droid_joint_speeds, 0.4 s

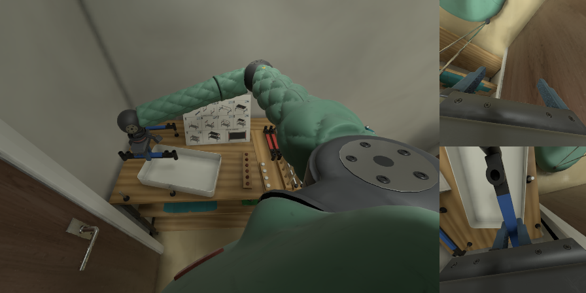R joints 75 38 -95 110 74 -81 20, 683 -84 1028, 0 0 -100, -80 60 0, 18. L joints -57 34 -15 122 -18 -34 37, 155 299 696, 49 -6 -87, 21 98 5, 110. Torso joints 897. Base. Head -38 50. Camera 118 -47 1652, 50 -40 -77, -62 -79 0

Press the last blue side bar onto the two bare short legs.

[-0.01, -0.14, 0.00, -0.10, 0.00, 0.00, -0.14, 1.00, 0.00, 0.00, 0.00, 0.00, 0.00, 0.00, 0.00, 0.00, 0.000, 0.000, 0.000, 0.000, 0.00, 0.00]
